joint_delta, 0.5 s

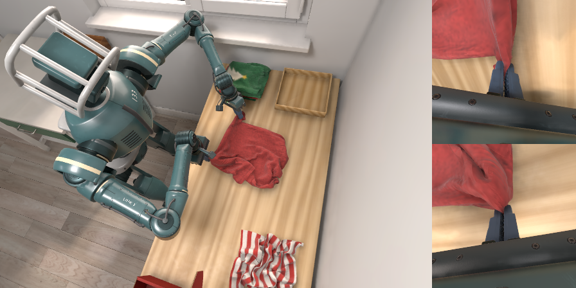R joints 79 15 -97 118 -116 84 106, 336 21 61, 19 8 -98, -1 -100 -9, 3. L joints 72 73 -94 122 -116 57 -64, 412 272 38, 31 -16 -94, -81 47 -34, 4. Torso joints 358. Base. Camera 627 -311 1045, -25 37 -89, 94 29 -14

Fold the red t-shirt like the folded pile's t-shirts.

R445483477512497491535499 L486500493518531531503498 B500500500
